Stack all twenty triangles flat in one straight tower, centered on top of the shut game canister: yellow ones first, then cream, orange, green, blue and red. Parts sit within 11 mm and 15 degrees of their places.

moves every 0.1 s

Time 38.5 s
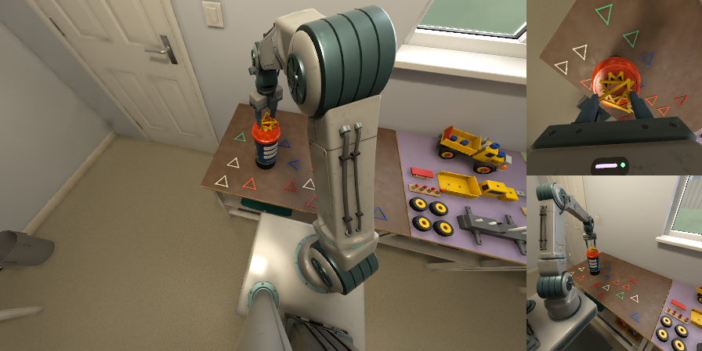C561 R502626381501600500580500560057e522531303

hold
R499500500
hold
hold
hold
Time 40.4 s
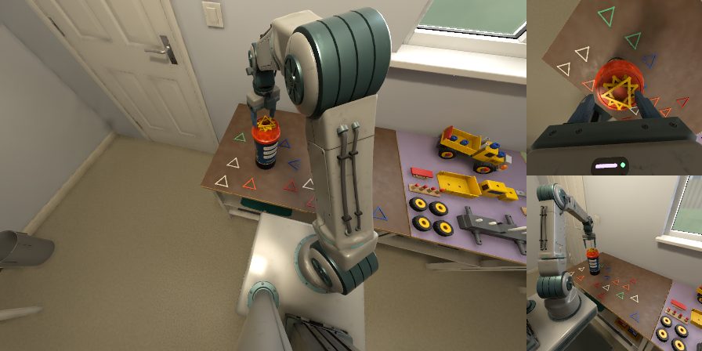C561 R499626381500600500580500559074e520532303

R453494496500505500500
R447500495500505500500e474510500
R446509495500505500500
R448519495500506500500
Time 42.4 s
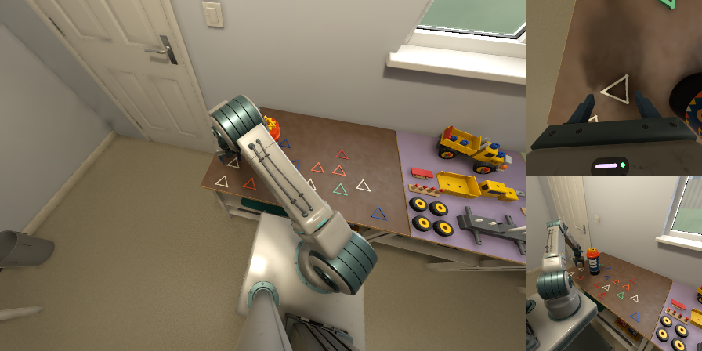C561 R459693377501600500596500528074e487572322

hold
hold
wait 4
R499500499
hold
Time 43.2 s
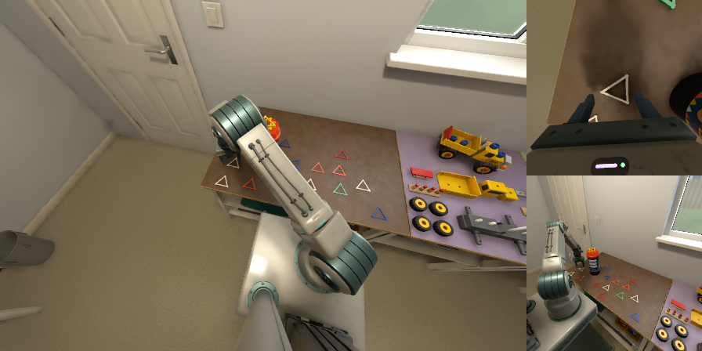C561 R458693377500600500596500528074e487572321

hold
hold
R501511500
R502520501
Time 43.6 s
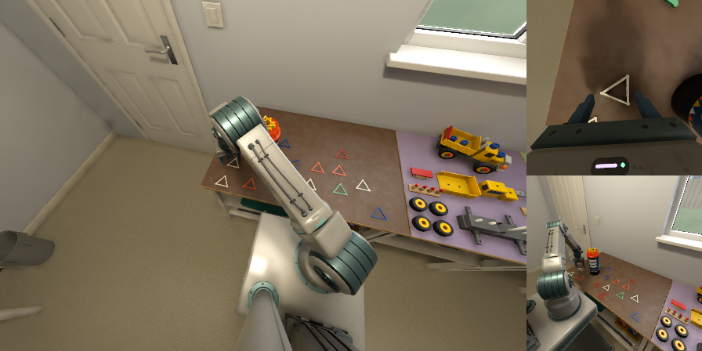C561 R459696377501600500596500528074e486573322

R501520500500501500500
R500511500
R500505500
hold
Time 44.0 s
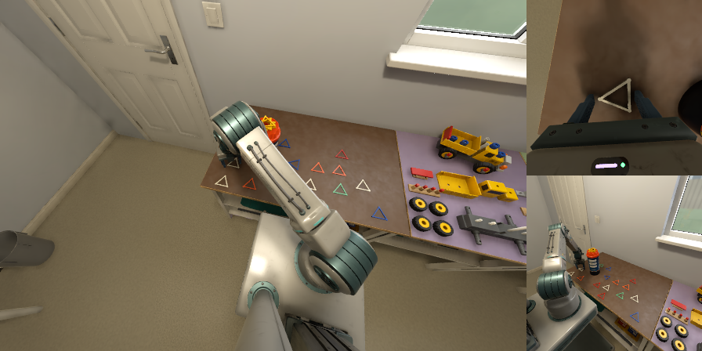C561 R459701377500600500596500527074e486577323

R501500500
R501499499500500500477
hold
R500500500
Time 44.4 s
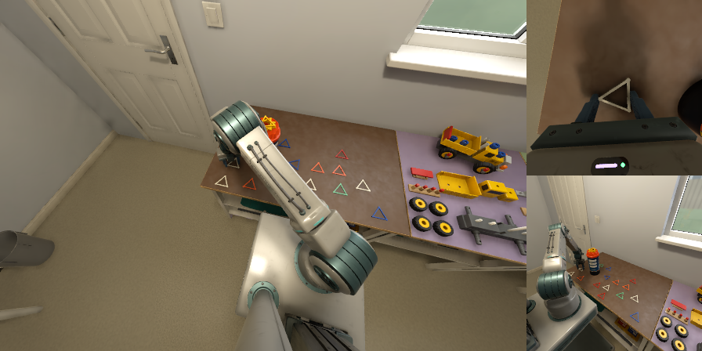C561 R459700377500600500596500528057e486577324

hold
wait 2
R500490500500500500490
R500479500500499500500
R501467500500495500500
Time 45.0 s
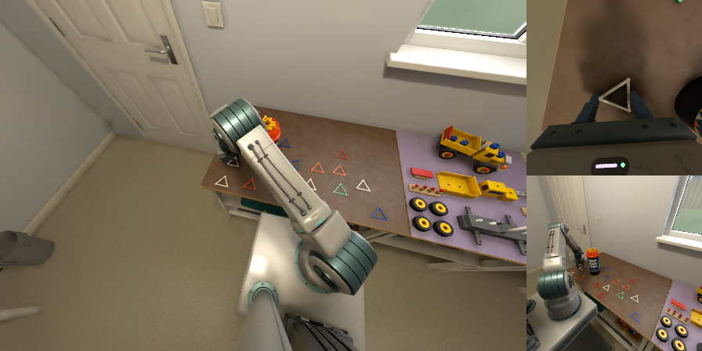C561 R459696377500600500596500528057e487574322

R502460500500491500500
R502451500500487500500
R502446500500485500500
R502443500500484500500
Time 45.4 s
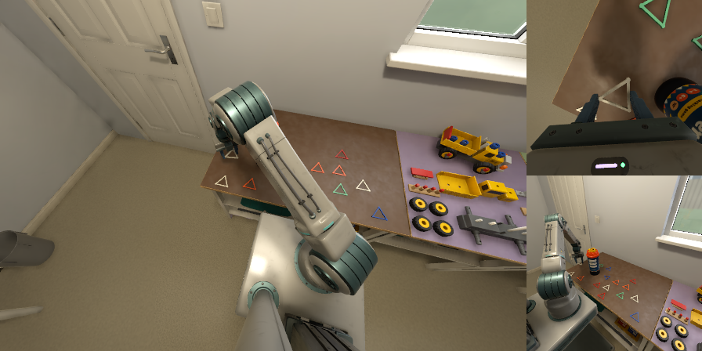C561 R459677377500600500590500544057e492561318

R503443500499484500500
R504443500499483500500e516472485
R506443501500483500500
R508444500500484500500
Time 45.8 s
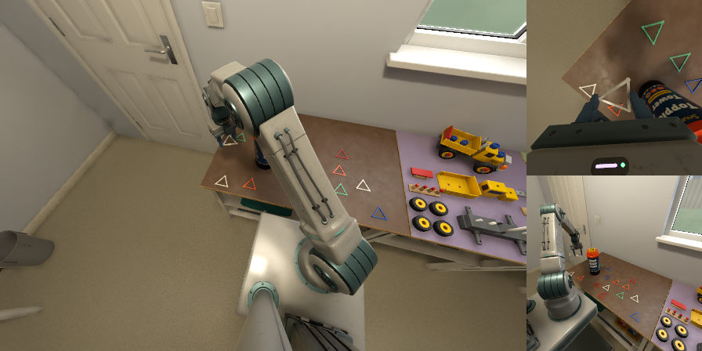C561 R461652377500600500576500565057e500548312

R512445501500484499500
R520448502500484499500
R528453502500484500500
R540465502499484500500
